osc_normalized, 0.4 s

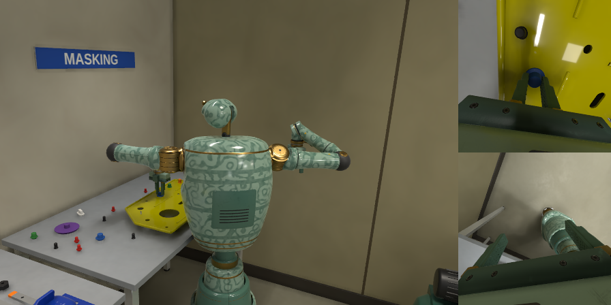R 283 -429 242, -1 0 -100, -98 -18 1, 110. L 452 286 63, -1 -1 -100, -58 -81 2, 23. Base. Camera -1403 291 794, 95 -20 -26, -20 -98 3

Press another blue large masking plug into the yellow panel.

[0.000, 0.000, 0.000, 0.000, 0.000, 0.000, -1.00, 0.000, 0.006, 0.032, 0.005, -0.005, 0.001, 0.34, 0.000, 0.000, 0.000]
